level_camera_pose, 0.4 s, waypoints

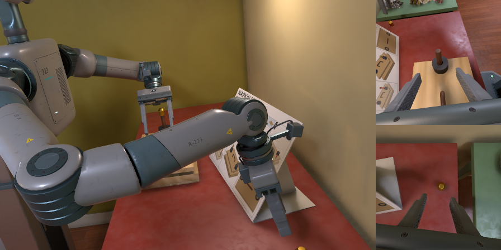R 145 451 521, 26 97 0, -11 3 -99, 55. L -160 391 995, 6 72 -69, -100 0 -9, 84. Base. Camera 565, -5 36 93, 99 14 0
R536613380526597500489503401055 L460598499506572431400500491084 B500500500

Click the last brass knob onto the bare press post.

R544621378503600500479501402055 L460598499506571430400499491084
